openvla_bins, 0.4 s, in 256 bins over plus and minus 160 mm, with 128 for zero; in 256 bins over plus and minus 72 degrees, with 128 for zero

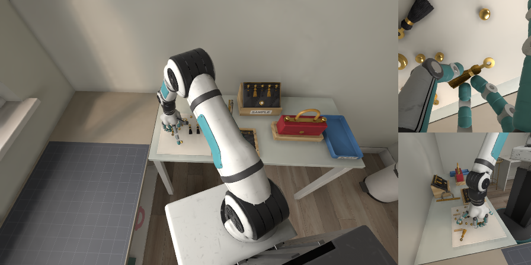R -149 -24 1058, -1 55 83, -100 5 -4, 17, tips 0 -16 147, 102 -33 138, 9 14 147, -10 14 147, -103 -33 137. Camera 924, 0 -56 -83

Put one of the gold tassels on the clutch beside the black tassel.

180 129 118 127 166 183 4 128 128 128 128 128 128 129 128 127 128 128 128 128 128 128
